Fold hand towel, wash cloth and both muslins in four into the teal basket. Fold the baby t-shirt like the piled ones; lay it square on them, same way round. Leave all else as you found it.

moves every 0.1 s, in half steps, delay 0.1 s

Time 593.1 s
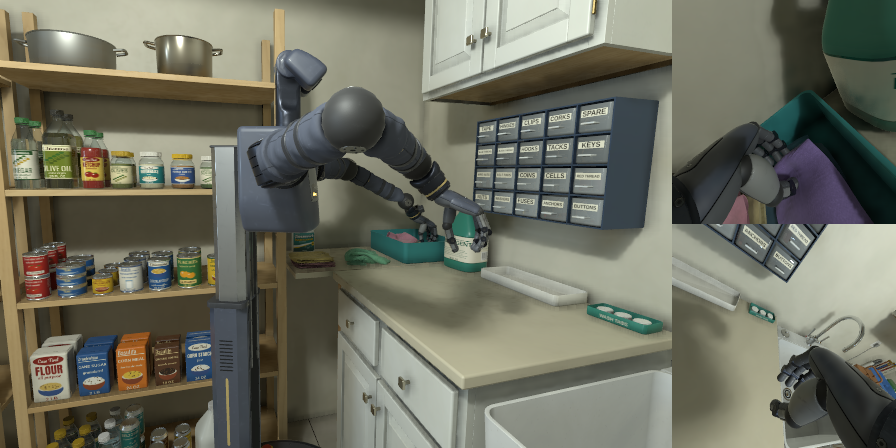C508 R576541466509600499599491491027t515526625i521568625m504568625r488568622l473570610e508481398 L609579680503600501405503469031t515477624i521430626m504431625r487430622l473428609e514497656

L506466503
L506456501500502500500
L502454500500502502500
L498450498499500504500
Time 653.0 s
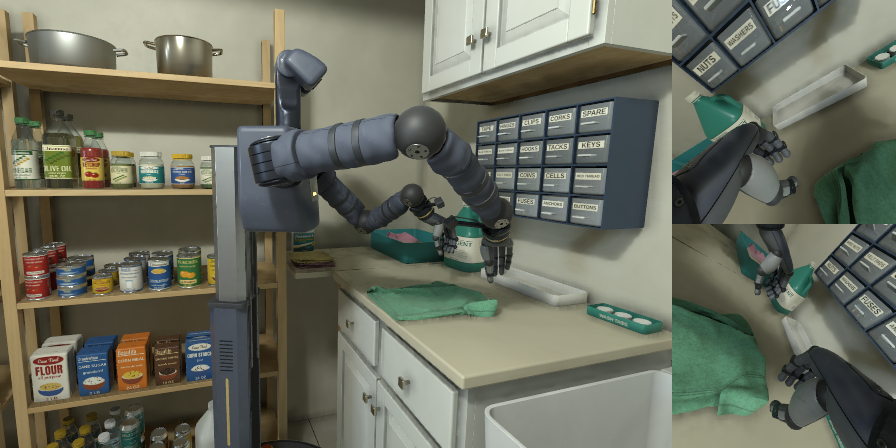C508 R606566499514598512538484591029t515525624i521569625m504569625r487569622l473571609e540482429 L593563560513599498412511455028t515475624i521432625m504431625r488431621l472429609e532547617

R505506509507520493500
R505508509507522495500 L498500502500502498500
R505508507507522495500 L499498504
R505508509507522493500 L497498504498500498500
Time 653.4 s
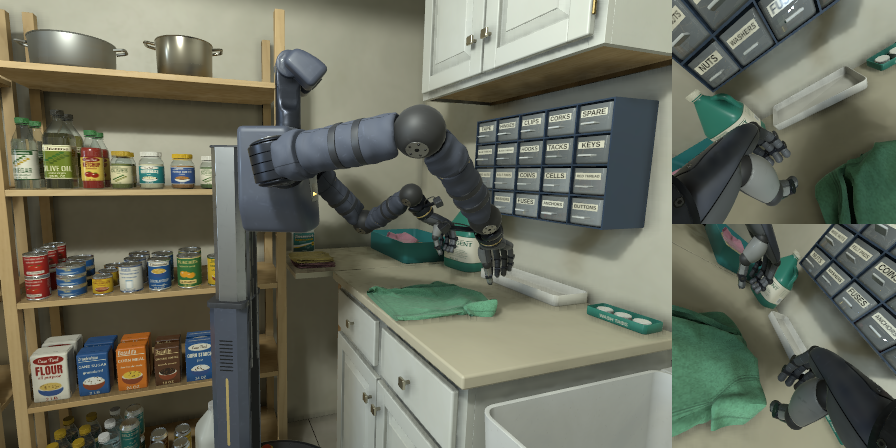C508 R608568501520597514551478583029t515525624i521569625m504569625r487569622l473571609e539482429 L593562561514599497411511455028t515475624i521432625m504431625r488431621l472429609e531547618

R503510510507520493500 L497498504
R503508510507520493500 L499498504
R503508508507522493500 L499500504500502498500
R503508510507522495500 L499500504
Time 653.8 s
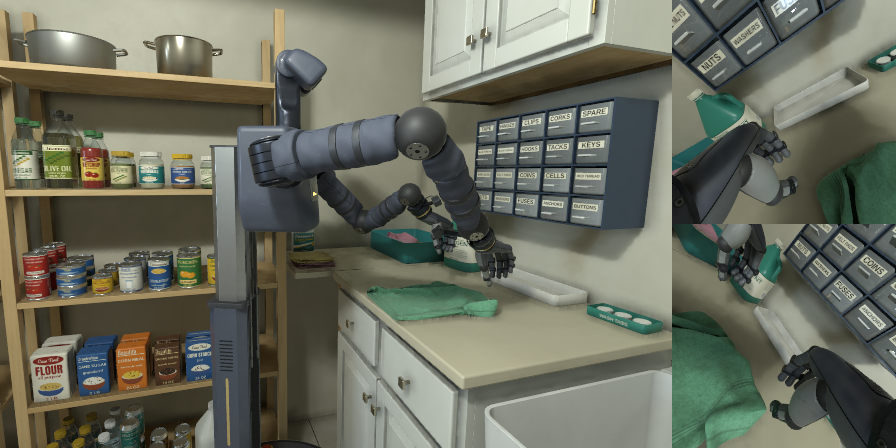C508 R609569503527595515562470573029t515525624i521569625m504569625r487569622l473571609e540482430 L593562562515599496412511455028t515475624i521432625m504431625r488431621l472429609e530547619

R503508510505522495500 L499498504
R503508510504522501500 L499498504498500500500
R505508511501522508500 L499498504498500498500
R507506511499520510500e515482540 L499500504
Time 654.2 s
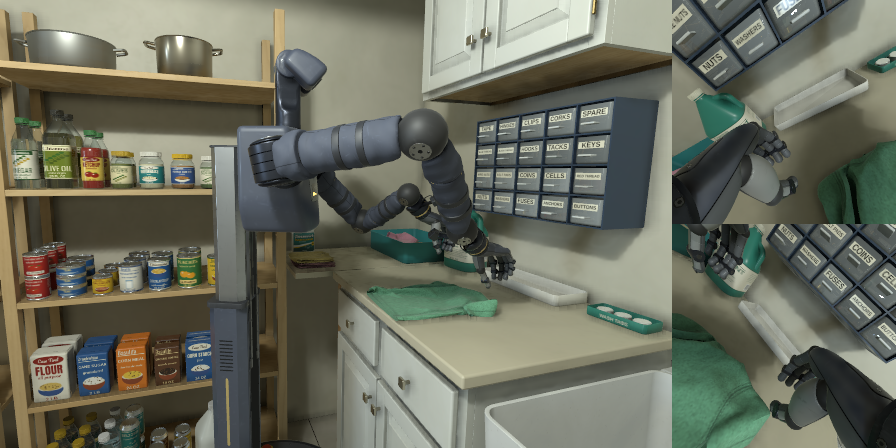C508 R610571505530594514573468560029t515525624i521569625m504569625r487569622l473571609e542482433 L593562562515599495411512455028t515475624i521432625m504431625r488431621l472429609e529547621

R506504513499520510500e512488535 L499500506498502498500
R503506512501520512500e510492529 L499498504
R503506512501520512500e510492531 L498498502
R505506511501520510500e510496531 L498498502500500498500
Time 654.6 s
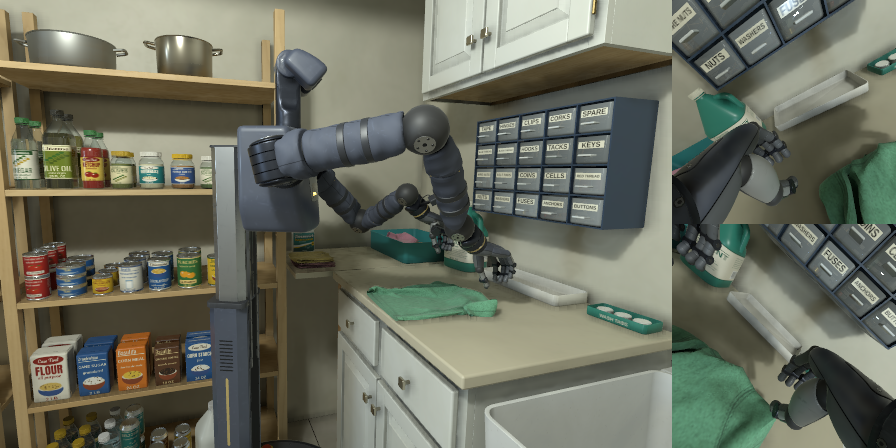C508 R611573508524597511584474548029t515525624i521569625m504569625r487569622l473571609e545479441 L592562563517598494411512456028t515475624i521432625m504431625r488431621l472429609e528547622

R505506511501520510500e510500529 L499500504
R503508512501520512500e507500525 L497500504
R503508512501518512500e507504521 L497498504498502500500
R503510512499518510500e506508519 L499498504498502498500
